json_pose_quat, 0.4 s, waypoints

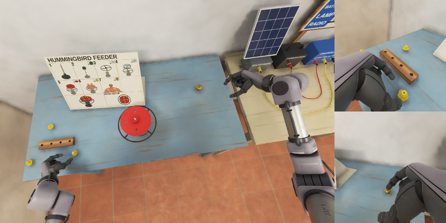R 521 -331 228, -9 62 -78, 99 0 -11, 32, tips 15 14 125, 23 78 126, 5 44 74, -11 40 66, -27 38 59. L 355 456 65, 51 -32 -80, -38 -92 13, 25, tips 16 -19 125, 23 -74 126, 5 -44 74, -11 -40 66, -27 -38 59. Base. Camera 215 -8 855, 36 -5 -93, -15 -99 0
{"right": {"position": [0.521, -0.331, 0.228], "rotation": [0.267, -0.679, -0.655, -0.195], "gripper": 0.032, "thumb": [0.015, 0.014, 0.125], "index": [0.023, 0.078, 0.126], "middle": [0.005, 0.044, 0.074], "ring": [-0.011, 0.040, 0.066], "little": [-0.027, 0.038, 0.059]}, "left": {"position": [0.355, 0.456, 0.065], "rotation": [0.119, 0.935, -0.165, 0.292], "gripper": 0.025, "thumb": [0.016, -0.019, 0.125], "index": [0.023, -0.074, 0.126], "middle": [0.005, -0.044, 0.074], "ring": [-0.011, -0.040, 0.066], "little": [-0.027, -0.038, 0.059]}, "base": [0.000, 0.000, 0.000]}

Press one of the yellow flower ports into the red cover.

{"right": {"thumb": [0.015, 0.013, 0.125], "ring": [-0.012, 0.040, 0.065]}, "left": {"position": [0.365, 0.449, 0.049]}}
